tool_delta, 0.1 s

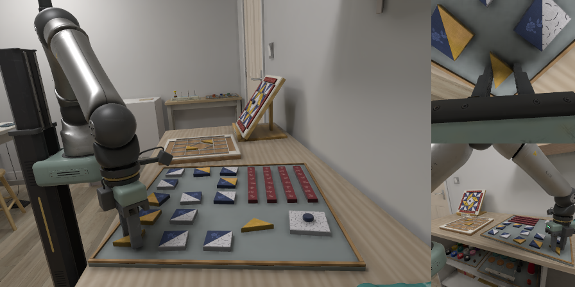R -186 312 478, 0 100 0, 60 0 -80, 33. Base. Camera 337, -2 27 96, 100 7 0

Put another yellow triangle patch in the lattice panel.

R504496481500500499498
